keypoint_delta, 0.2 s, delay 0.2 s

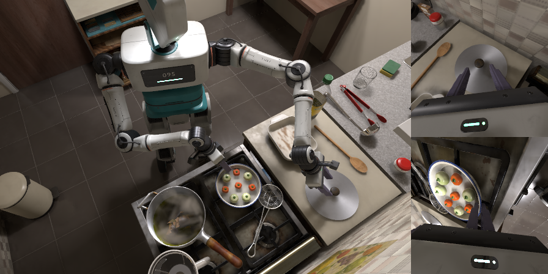R 85 1063 425, 48 86 -15, -46 40 80, 8. L 479 985 319, 62 77 -16, -25 1 -97, 60. Base. Camera 1978, -1 88 48, 100 1 0

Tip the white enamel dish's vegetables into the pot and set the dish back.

R501480499495503505502497493 L500500500 B500500500
